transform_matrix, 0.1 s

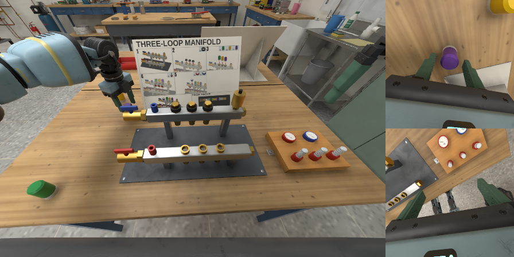R 402 -328 260, 0 1 -100, -29 -96 -1, 110. L 655 284 54, -1 0 -100, 91 -40 -1, 56. Base. Head 0 49. Camera 209 0 406, 66 0 -75, 0 -100 0
right matrix: 0.956 -0.292 0.004 0.402 -0.292 -0.956 0.009 -0.328 0.001 -0.010 -1.000 0.260; gripper: 0.110
left matrix: 0.405 0.914 -0.006 0.655 0.914 -0.405 0.004 0.284 0.001 -0.007 -1.000 0.054; gripper: 0.056
base: 0.000 0.000 0.000
head: -0.001 0.850

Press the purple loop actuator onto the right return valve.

left matrix: 0.405 0.914 -0.005 0.655 0.914 -0.405 0.003 0.285 0.001 -0.006 -1.000 0.034
